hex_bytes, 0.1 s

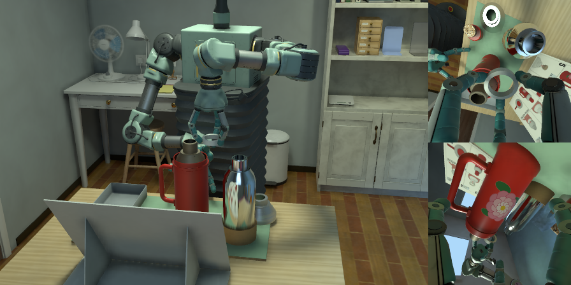R -56 637 1391, 2 0 -100, 100 1 2, 142, tips 0 -94 139, 81 47 139, -81 47 139. L -13 471 1244, 0 100 0, 64 1 -76, 54, tips 0 39 146, 29 -16 146, -29 -15 146. Base. Camera 778, 0 36 93, 100 1 0

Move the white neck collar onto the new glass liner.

8008048018008008000008008008008008008008008008008508EB826800800800B96800800800800800800800800800800800800
